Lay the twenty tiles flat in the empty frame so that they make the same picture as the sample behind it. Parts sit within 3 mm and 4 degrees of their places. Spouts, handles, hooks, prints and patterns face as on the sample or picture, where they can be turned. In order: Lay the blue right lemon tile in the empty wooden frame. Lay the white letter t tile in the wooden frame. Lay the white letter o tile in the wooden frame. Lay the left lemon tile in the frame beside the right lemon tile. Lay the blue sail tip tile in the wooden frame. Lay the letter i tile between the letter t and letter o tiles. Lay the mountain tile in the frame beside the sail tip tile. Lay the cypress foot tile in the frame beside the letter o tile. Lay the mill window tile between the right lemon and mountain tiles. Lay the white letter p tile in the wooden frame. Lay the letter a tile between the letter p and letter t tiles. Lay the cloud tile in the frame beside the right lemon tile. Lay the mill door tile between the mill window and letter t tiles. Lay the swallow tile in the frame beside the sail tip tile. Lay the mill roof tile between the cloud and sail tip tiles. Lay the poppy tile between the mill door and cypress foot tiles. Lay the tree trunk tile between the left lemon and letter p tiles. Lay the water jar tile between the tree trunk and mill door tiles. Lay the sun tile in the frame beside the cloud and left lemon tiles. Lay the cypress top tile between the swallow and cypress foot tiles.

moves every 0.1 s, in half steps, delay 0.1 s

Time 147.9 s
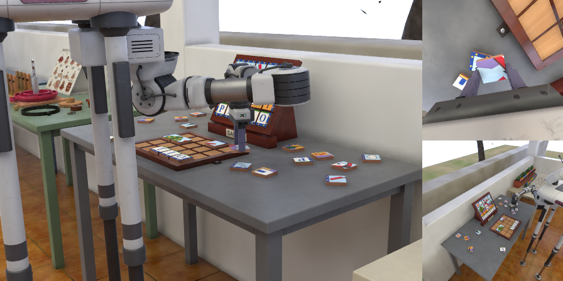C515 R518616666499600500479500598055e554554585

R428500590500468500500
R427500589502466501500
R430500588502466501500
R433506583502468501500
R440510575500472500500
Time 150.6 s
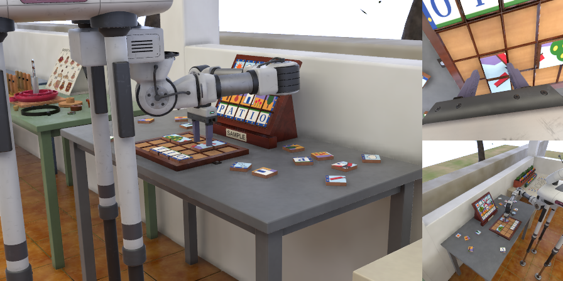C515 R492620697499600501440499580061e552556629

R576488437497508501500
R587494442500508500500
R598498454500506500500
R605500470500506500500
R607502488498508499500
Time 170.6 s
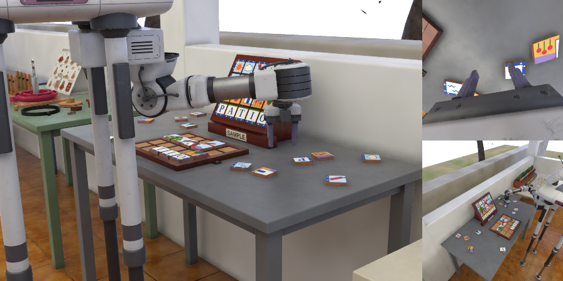C515 R559618671500600500599500512065e552552581

R556530472501512498500
R532530483500506500500
R514522493
hold
hold
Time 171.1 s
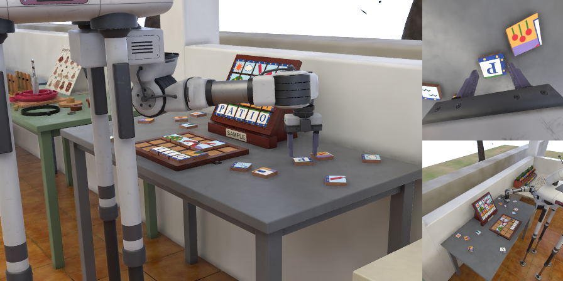C515 R572624665500600501600500504065e551556576

hold
R499510502
R499520502500502500500
R500522500
R500516500
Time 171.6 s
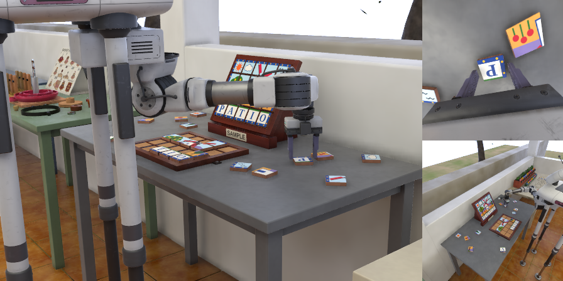C515 R573628665500600501600500503065e551557577

R500508500
hold
hold
R500500500500500500486
hold
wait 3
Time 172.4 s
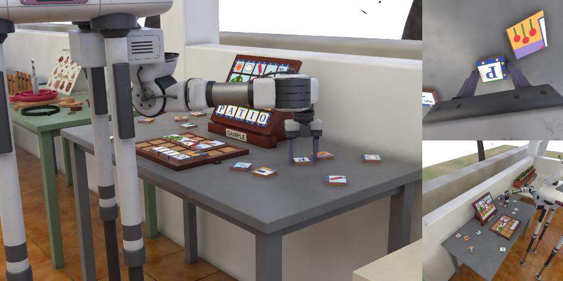C515 R572629665500600501600500503064e552558577

hold
hold
R500500500500500500495
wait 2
R498476499
R494454501500496500500
R469440511500486500500e499474502
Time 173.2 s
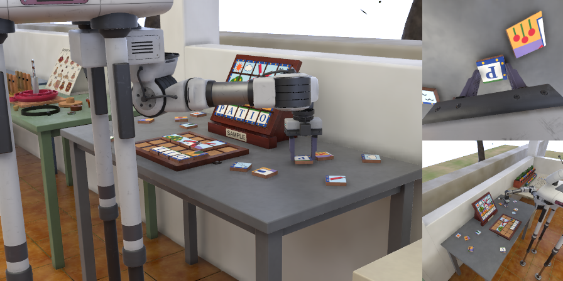C515 R572624665500600501600500504055e551556576

R443446523498474499500e502480508
R423462531498464499500e505486515
R415480533500460500500e506490520
R411494536500458500500
R411498536500460500500
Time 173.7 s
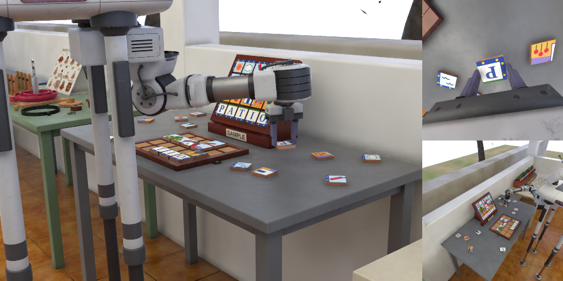C515 R553616672501600501594499533055e552552581

R411500536499460502500
R412498534501460503500
R414498535502458501500
R414500535500458500500
R412500534500460500500
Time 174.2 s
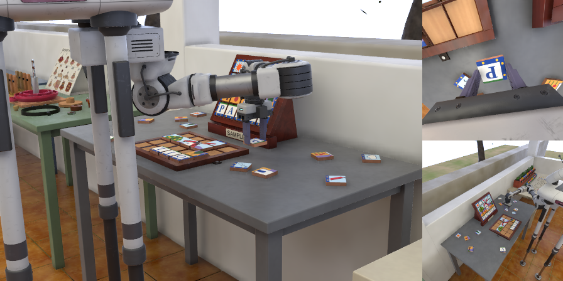C515 R533616680501600501578499562055e554552590

R412500534500460500500
R412498534500460500500
R412500534499458502500
R414500535499460502500
R414500535500460500500
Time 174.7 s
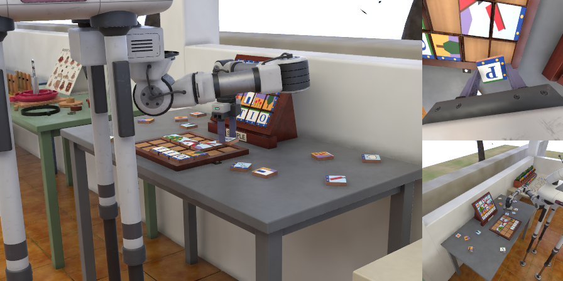C515 R511616688500600501551500586055e555551607

R412498537502460501500
R411498536502458501500
R412500534500460500500
R412500534500460500500e476510589
R414500535500460500500
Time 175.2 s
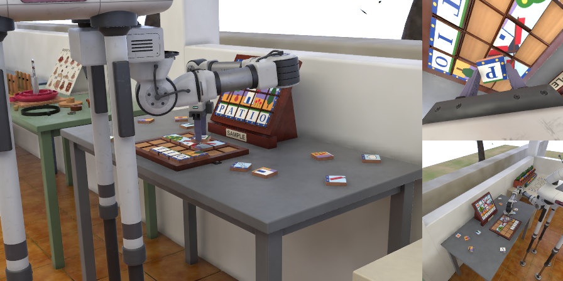C515 R486616698500600501514499599055e551552634

R414498535500458500500
R414500535500458500500
R412498534501460503500
R412500534501460503500
R412500534500460500500
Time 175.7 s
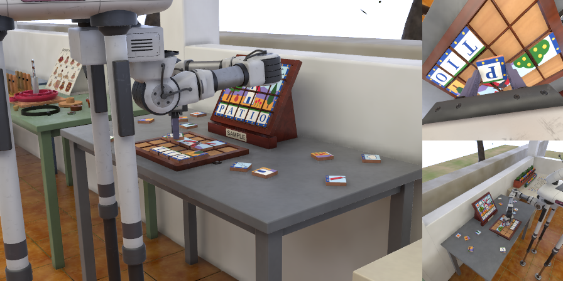C515 R465616706499600501482499598055e542553652

R411500536500460500500
R414500535500460500500
R417506533502462501500
R427512529502464501500
R443518523500472500500
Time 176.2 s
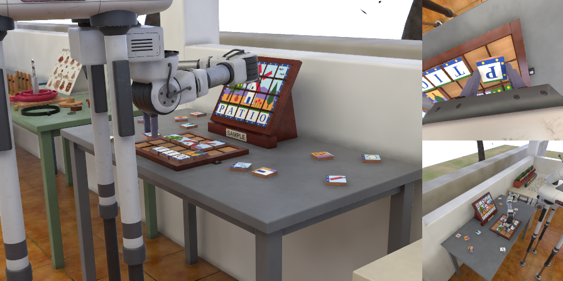C515 R442618715499600500446499584055e523554673

R461518516500482500500
R480514509
hold
hold
hold
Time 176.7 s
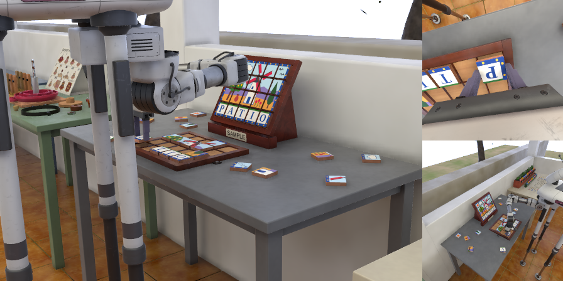C515 R436620717499600500440499580055e519556677

hold
R500510500500498500500
R500522500
R500526500
R500518500500500500510
R500510500500500500507
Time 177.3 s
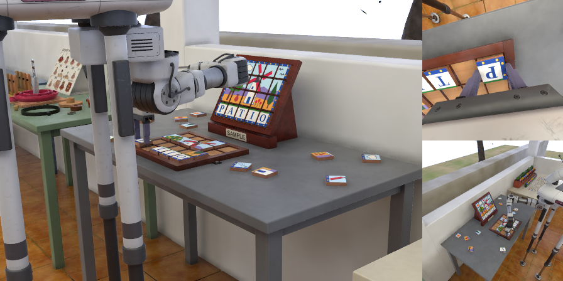C515 R436624717499600500439499579055e519558677

hold
hold
hold
hold
hold
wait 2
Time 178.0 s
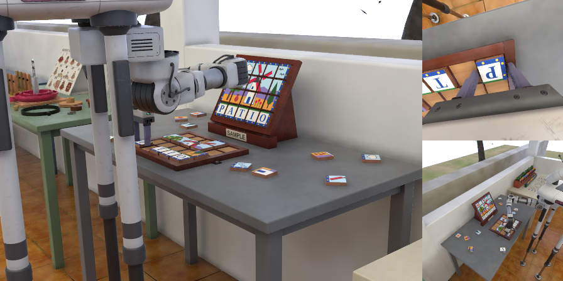C515 R436625717499600500439499579065e519558677

hold
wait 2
R495480504500498500500
R485462512500494500503
R459460535500482500500
R433474557500470500500
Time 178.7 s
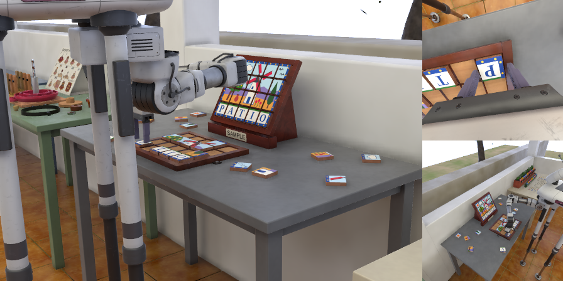C515 R435620718499600500437499577062e515555680

R414488571500462500500
R408496577500460500500e397512550
R407500578500458500500
R407504578502458501500
R412510574502460501500
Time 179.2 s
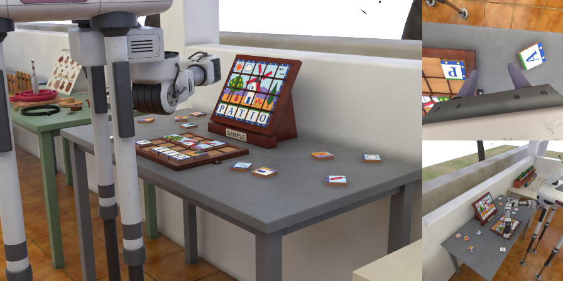C515 R413618737499600499414500552065e488557692

R423522565502464501500
R445532548503474499500
R467536529503486499500
R487524513502494501500
hold
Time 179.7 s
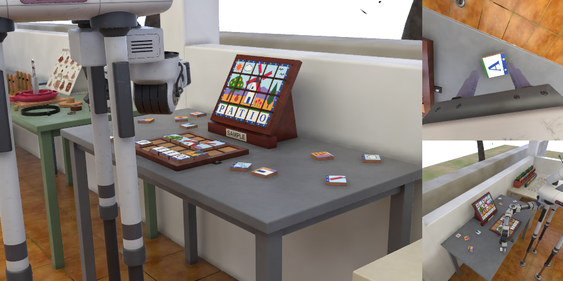C515 R398624749499600500405500531065e471561695

R501500503
hold
R500502500
R498512499
R499520502
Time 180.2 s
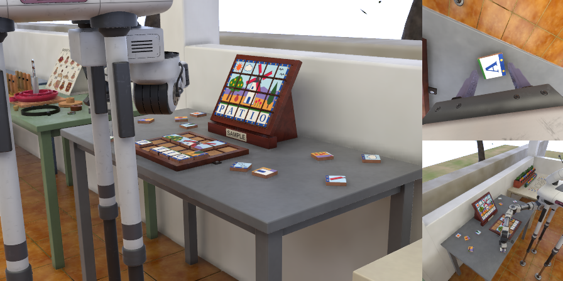C515 R397625749499600500405499530065e471561695

R499522502
R500516500
hold
R500504500
hold
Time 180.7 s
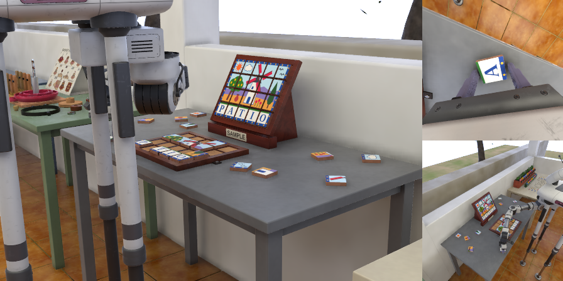C515 R397629749499600500405499531065e470563695

R500500500500500500486
hold
hold
hold
hold
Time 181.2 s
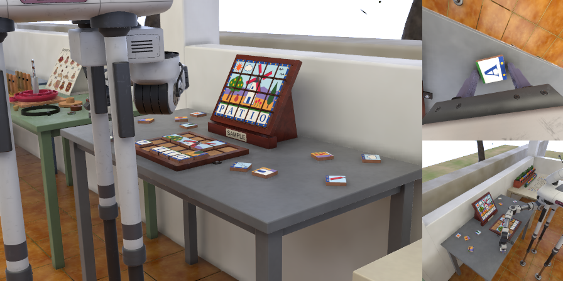C515 R397629749499600500405499531056e470563695

hold
hold
R500500500500500500495
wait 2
R500476500
R505454496500496500500
R523440479500486500500
R545448460500476500500
